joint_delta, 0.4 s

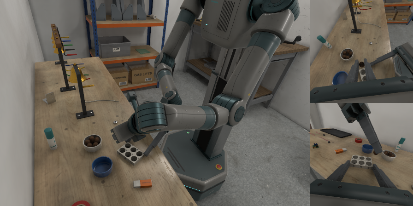R joints 31 -6 -72 73 -30 -49 -112, 640 252 19, 82 39 -42, 43 -90 0, 89. L joints 35 17 -3 74 55 -97 112, 704 224 80, 15 -62 -77, -97 -25 1, 20. Torso joints 853. Camera 851 703 584, -42 -70 -57, -88 46 9

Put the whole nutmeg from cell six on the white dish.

R500499500498503500499490 L515476495502433542590492
